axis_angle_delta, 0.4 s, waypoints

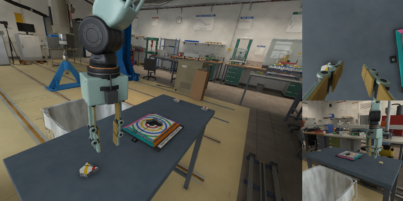R 769 326 927, 0 -1 -100, -27 -96 1, 54. Camera 423 563 1258, 54 -75 -37, -78 -62 9

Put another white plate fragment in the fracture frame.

position: -0.7 7.8 -1.3; rotation: 0.02 0.01 1.00 30.8
